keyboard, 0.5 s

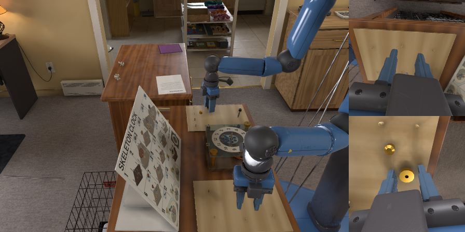R 153 729 1092, 0 100 0, -27 0 96, 41. L 187 635 469, 0 100 0, -99 0 11, 35. Base. Camera 752, -1 58 81, 100 2 0

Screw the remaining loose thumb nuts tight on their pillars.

R> x40
